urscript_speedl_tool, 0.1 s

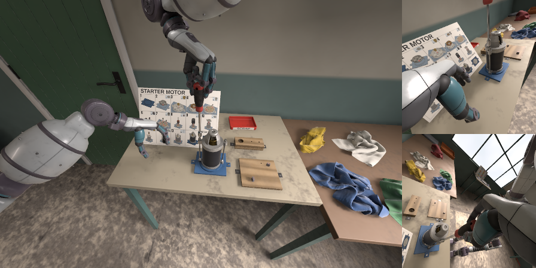R -7 229 447, -3 98 -22, 83 -10 -55, 11, tips 20 37 152, 25 82 155, 9 55 79. L -197 485 433, 23 95 -20, -66 0 -75, 84, tips 22 -6 153, 33 -110 155, 9 -110 154. Base. Camera 611, 0 69 73, 100 0 0

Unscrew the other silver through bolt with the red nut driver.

speedl(in_tool([0.004, -0.003, 0.023, 0.07, -0.05, -0.02]), a=5) # right
rq_move(254) # right
set_thumb([0.000, 0.000, 0.000]) # right
set_index([0.000, 0.000, 0.000]) # right
set_middle([0.000, 0.000, 0.000]) # right
speedl(in_tool([0.000, 0.000, 0.000, 0.00, 0.00, 0.00]), a=5) # left
rq_move(74) # left
set_thumb([0.000, 0.000, 0.000]) # left
set_index([0.000, 0.000, 0.000]) # left
set_middle([0.000, 0.000, 0.000]) # left
set_base([0.000, 0.000, 0.00])
